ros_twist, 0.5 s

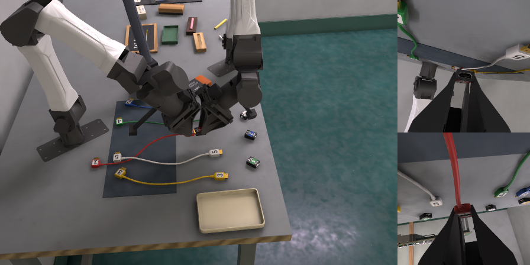R 284 -55 56, 20 62 -76, -94 34 4, 19. L 301 -11 52, -32 -74 -59, 93 -37 -4, 21. Camera 933 -451 805, -59 39 -71, 59 81 -4

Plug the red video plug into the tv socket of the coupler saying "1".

right_twist: {linear: {x: -0.001, y: 0.003, z: -0.002}, angular: {x: 0.03, y: -0.01, z: 0.02}}
right_gripper: {position: 0.009}
left_twist: {linear: {x: -0.003, y: -0.003, z: -0.001}, angular: {x: -0.03, y: 0.02, z: 0.01}}
left_gripper: {position: 0.011}
